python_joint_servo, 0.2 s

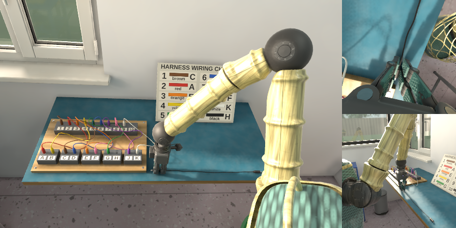R joints 160 23 6 133 -43 -35 -4, 528 -267 21, 0 1 -100, -62 78 0, 11. Torso joints 466. Base. Camera 203 246 931, 37 -62 -69, -81 -58 10
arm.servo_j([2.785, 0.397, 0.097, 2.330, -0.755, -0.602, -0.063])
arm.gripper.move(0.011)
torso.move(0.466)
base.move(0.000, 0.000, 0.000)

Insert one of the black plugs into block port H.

arm.servo_j([2.797, 0.393, 0.104, 2.328, -0.751, -0.617, -0.069])
arm.gripper.move(0.000)
